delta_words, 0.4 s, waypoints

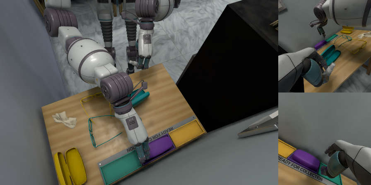R 34 623 84, 8 98 -19, 37 -21 -91, 62, tips 22 45 152, 30 128 154, 5 127 155. L 42 620 463, -10 99 -4, -23 1 97, 15, tips 21 -40 153, 33 -77 155, 9 -74 154. Base. Camera 743, 6 90 43, 100 -6 0

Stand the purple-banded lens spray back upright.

R right 0 close 1t500500500i500500500m500500500 L right 21 down 2 away 4 tipnear 7 ccw 2 tipleft 26 close 14t503483495i499510497m499508496 B500500500
